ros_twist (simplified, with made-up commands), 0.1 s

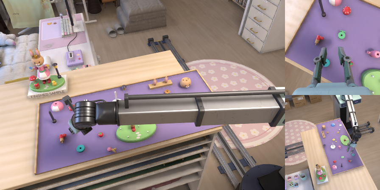R 994 -321 930, 27 -50 -83, -88 -47 0, 33. Base. Camera 874 295 1669, -17 -68 -71, -96 28 -4

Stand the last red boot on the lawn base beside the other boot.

twist: {linear: {x: 0.167, y: -0.015, z: -0.065}, angular: {x: -0.26, y: -0.10, z: -0.84}}
gripper: {position: 0.033}
cmd_vel: {linear: {x: 0.000, y: 0.000}, angular: {z: 0.00}}
